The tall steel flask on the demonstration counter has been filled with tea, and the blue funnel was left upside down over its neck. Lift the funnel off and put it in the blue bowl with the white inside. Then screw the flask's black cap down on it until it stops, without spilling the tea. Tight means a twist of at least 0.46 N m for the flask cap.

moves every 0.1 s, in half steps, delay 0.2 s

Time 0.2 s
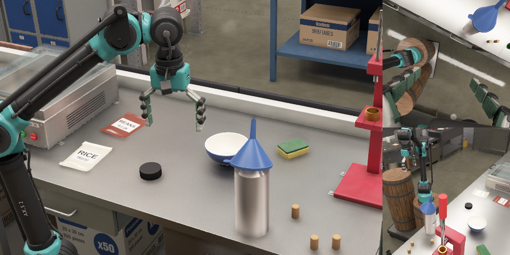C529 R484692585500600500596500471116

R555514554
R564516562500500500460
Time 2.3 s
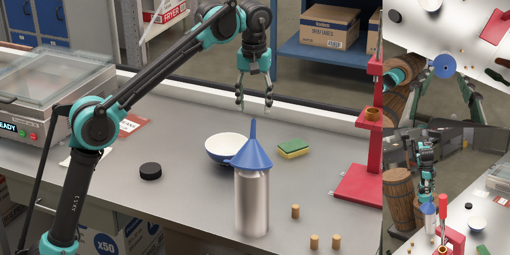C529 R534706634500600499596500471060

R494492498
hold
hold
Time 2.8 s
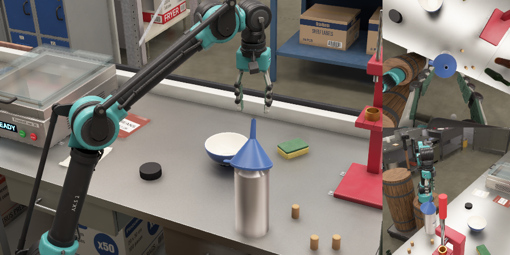C529 R534706634500600499596500471060

R494548498
R496548498
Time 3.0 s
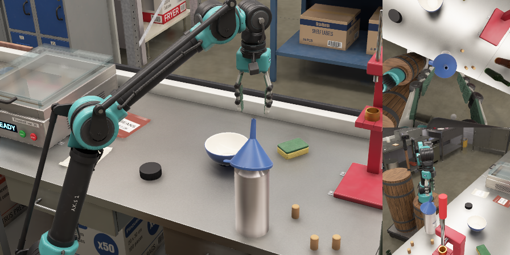C529 R534709634499600499596500471060

R496544498
R496534498
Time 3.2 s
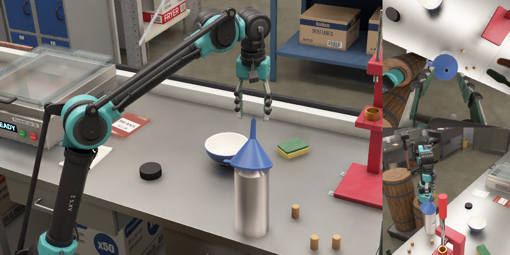C529 R534715634500600499596500471051

R496516498
hold
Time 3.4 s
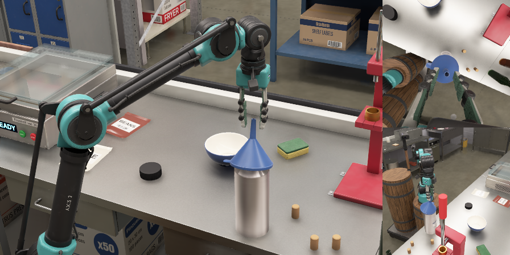C529 R534720633500600499596500471034

hold
R496498500500500500479
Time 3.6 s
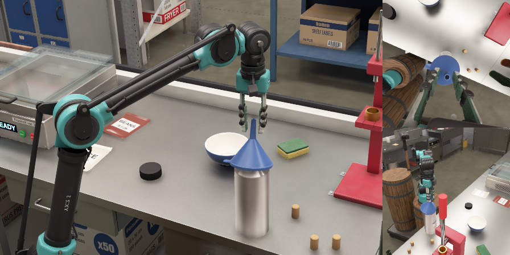C529 R533721633500600499596500471034

R496498500
hold
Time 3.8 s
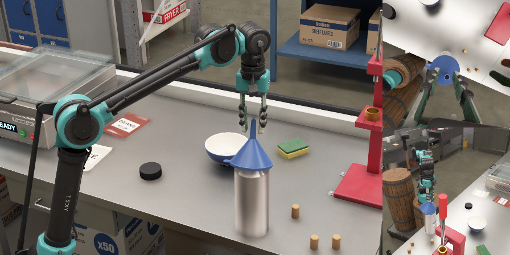C529 R533721633499600499596500471034

hold
hold
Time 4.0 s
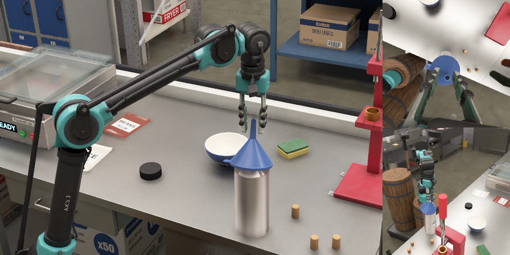C529 R533721633499600499596500471034

hold
hold
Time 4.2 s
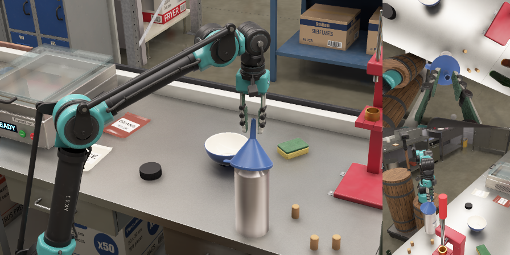C529 R533721633499600499596500471020

hold
hold
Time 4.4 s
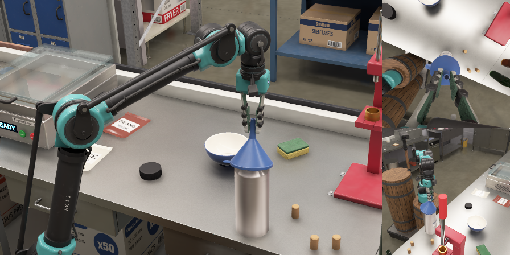C529 R533721633499600499596500471017

R498496498500500498495
hold
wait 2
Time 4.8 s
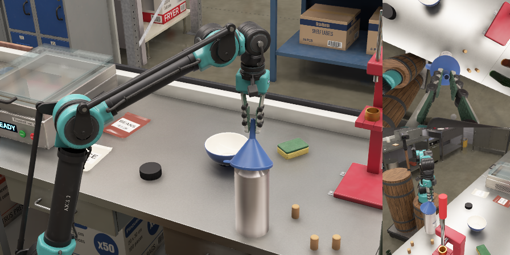C529 R533721633500600499596500471017

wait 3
R496474496504500498500
R495450492508500497500
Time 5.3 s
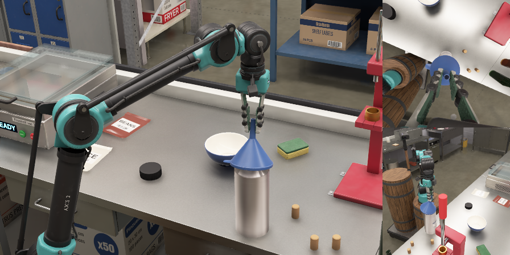C529 R533721633500600499596500471017

R493430488512500495500
R491422491516500495500
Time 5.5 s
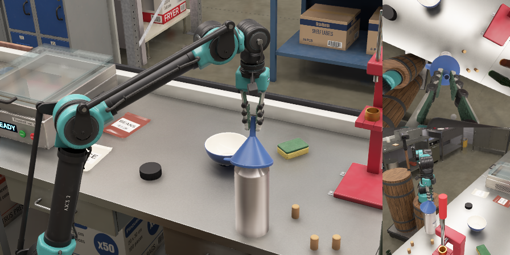C529 R533716633501600502596500471017

R485434521518500495500
R478456557518500493500
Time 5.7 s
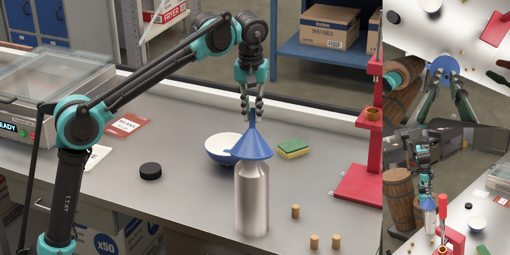C529 R532708632503600508596500471017

R473480584516500495500
R472498596516500497500
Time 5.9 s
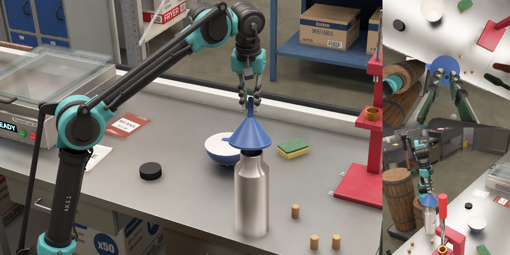C529 R531703638505599515596500471017

R478514599516500497500
R480524597514500499500
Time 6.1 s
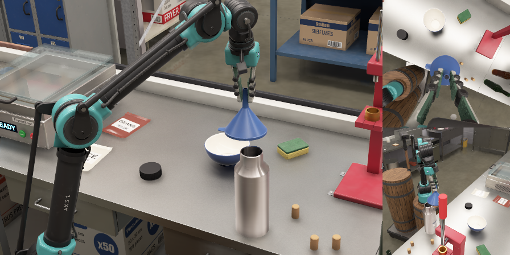C529 R528703648506598520596500471017

R484536593510502507500
R488548587507502514500
